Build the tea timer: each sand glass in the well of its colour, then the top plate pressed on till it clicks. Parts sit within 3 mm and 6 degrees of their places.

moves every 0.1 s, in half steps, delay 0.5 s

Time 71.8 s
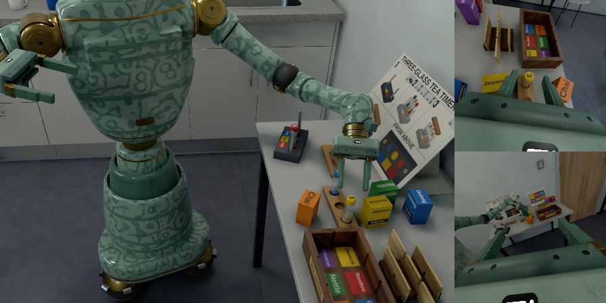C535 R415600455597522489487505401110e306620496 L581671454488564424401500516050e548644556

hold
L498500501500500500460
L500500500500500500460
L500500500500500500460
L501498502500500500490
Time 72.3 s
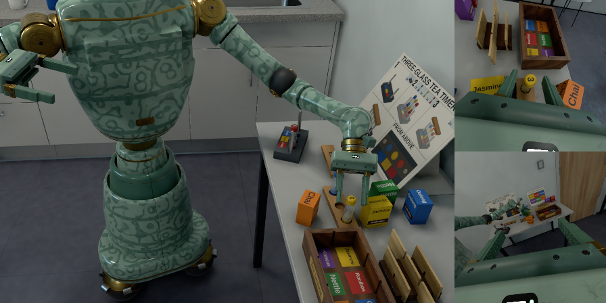C535 R415600455597522489487505401110e306620496 L581679450488564424401500516050e545645550

L501496502500500500490
L500484500500500500490
L497468503
L488456518500502500500
L476456536500506500500e512506545
L460476560500512500500e509518568
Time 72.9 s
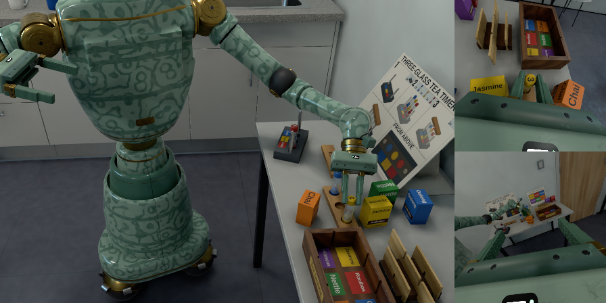C535 R415600455597522489487505401110e306620496 L581679450488564424401500516022e545645550

L448498583500518500500e507522588
L450506597501520502500e505516600
L460504601499520503500
L475498606499518503500
L486494608501516502500
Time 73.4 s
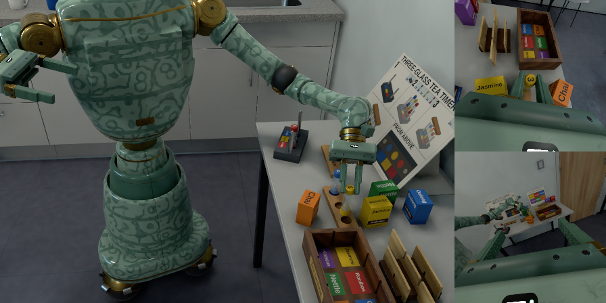C535 R415600455597522489487505401110e306620496 L578671454487564425401501517022e547644556

L492490610501516502500e499478591
L496490610500516500500e492480586
L498490609500516500500e489478583
L500490608501516502500e485476578
L504488609501516502500e483476568
